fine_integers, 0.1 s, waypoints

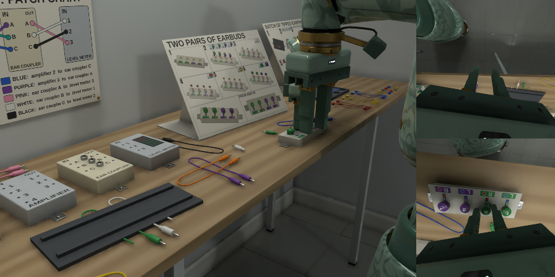R 416 -15 42, -1 1 -100, -6 100 1, 26. L 308 426 189, -1 0 -100, 45 89 0, 29. Base. Camera 211 1090 405, 38 -86 -35, -92 -40 0
41578,-1457,4231,959,-31274,-154,2623,30815,42642,18933,-7295,-30434,-2,2926,0,0,0

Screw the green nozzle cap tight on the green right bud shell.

41515,-1409,4237,14760,-27738,-252,2623,30802,42599,18935,-7294,-30435,-7,2926,3,-1,0
